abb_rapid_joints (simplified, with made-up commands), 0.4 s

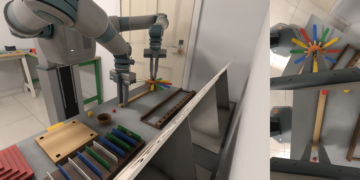R joints 99 20 -118 124 -98 65 22, 447 -57 14, 0 0 -100, 99 -16 0, 22. L joints 100 47 -107 125 -90 78 -164, 491 215 91, 0 0 -100, 88 48 0, 14. Torso joints 659. Base. Camera 809 -586 356, -45 81 -39, 87 49 2
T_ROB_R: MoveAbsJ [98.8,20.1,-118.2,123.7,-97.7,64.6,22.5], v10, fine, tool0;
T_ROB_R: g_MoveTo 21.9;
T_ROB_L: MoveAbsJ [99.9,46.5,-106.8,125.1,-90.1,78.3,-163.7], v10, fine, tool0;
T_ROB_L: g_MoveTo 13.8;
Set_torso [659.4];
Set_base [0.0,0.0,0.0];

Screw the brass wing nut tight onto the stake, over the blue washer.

T_ROB_R: MoveAbsJ [98.6,20.1,-118.4,123.7,-98.1,64.5,22.6], v10, fine, tool0;
T_ROB_R: g_MoveTo 20.7;
T_ROB_L: MoveAbsJ [99.4,46.5,-106.7,125.0,-90.4,78.3,-140.9], v10, fine, tool0;
T_ROB_L: g_MoveTo 41.8;
Set_torso [661.4];
Set_base [0.0,-0.1,0.0];
